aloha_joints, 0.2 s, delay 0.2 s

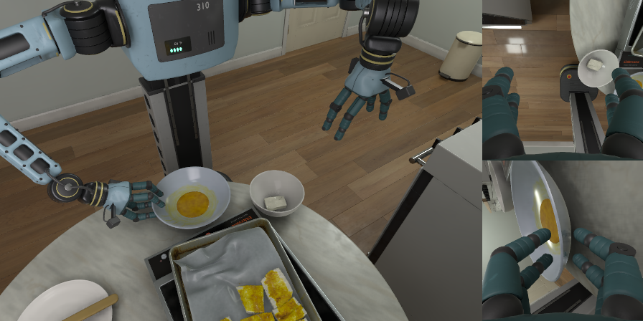R joints 86 87 -140 112 -16 31 -127, 317 -237 45, 20 79 -57, -15 -56 -82, 26, tips 19 -21 131, 19 21 131, -19 21 131, -19 -21 131. L joints 103 38 -92 81 -81 98 -46, 536 192 306, 0 0 -100, 0 -100 0, 112, tips 19 66 131, 19 -66 131, -19 -66 131, -19 66 131. Torso joints 703. Camera 868 -299 719, -60 36 -71, 51 86 0
[1.799, 0.660, -1.603, 1.421, -1.409, 1.704, -0.801, 1.00, 0.019, 0.066, 0.131, 0.019, -0.066, 0.131, -0.019, -0.066, 0.131, -0.019, 0.066, 0.131, 1.509, 1.516, -2.446, 1.956, -0.283, 0.537, -2.214, 0.23, 0.019, -0.021, 0.131, 0.019, 0.021, 0.131, -0.019, 0.021, 0.131, -0.019, -0.021, 0.131, 0.703]

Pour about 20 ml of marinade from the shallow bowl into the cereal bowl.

[1.798, 0.661, -1.603, 1.423, -1.409, 1.703, -0.800, 1.00, 0.019, 0.066, 0.131, 0.019, -0.066, 0.131, -0.019, -0.066, 0.131, -0.019, 0.066, 0.131, 1.262, 1.477, -2.221, 1.939, -0.247, 0.504, -2.250, 0.22, 0.019, -0.019, 0.131, 0.019, 0.018, 0.131, -0.019, 0.018, 0.131, -0.019, -0.019, 0.131, 0.704]
